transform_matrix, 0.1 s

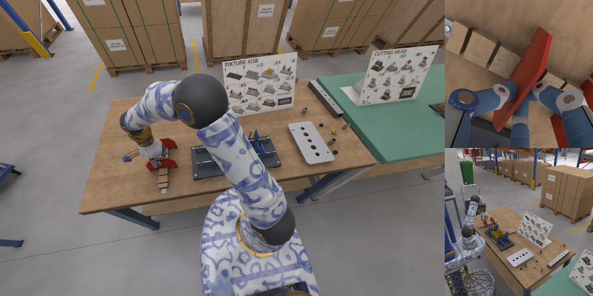R 403 350 82, 0 0 -100, 100 -1 0, 0, tips 0 -10 146, 6 4 145, -4 4 146. Base. Camera 10 139 714, 54 -10 -83, -18 -98 0
matrix: 0.011 1.000 0.002 0.403 1.000 -0.011 -0.003 0.350 -0.003 0.002 -1.000 0.082; gripper: 0.000; thumb: 0.000 -0.010 0.146; index: 0.006 0.004 0.145; middle: -0.004 0.004 0.146
base: 0.000 0.000 0.000

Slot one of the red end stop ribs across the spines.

matrix: 0.011 1.000 0.003 0.403 1.000 -0.011 -0.002 0.350 -0.002 0.003 -1.000 0.096; gripper: 0.031; thumb: 0.000 0.017 0.129; index: -0.022 -0.013 0.119; middle: 0.024 -0.014 0.118
